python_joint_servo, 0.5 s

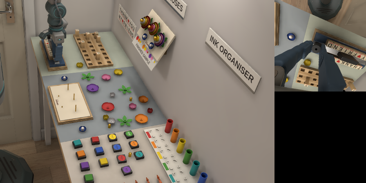R joints 5 38 129 -1 13 7, 436 -36 915, 0 0 -100, 20 98 0, 24. Torso joints 301. Base. Camera -222 -1349 1886, 54 57 -62, 79 -60 13
arm.servo_j([0.087, 0.667, 2.251, -0.012, 0.222, 0.127])
arm.gripper.move(0.024)
torso.move(0.301)
base.move(0.000, 0.000, 0.000)

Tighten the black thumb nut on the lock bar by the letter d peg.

arm.servo_j([0.107, 0.675, 2.225, -0.013, 0.237, 1.295])
arm.gripper.move(0.000)
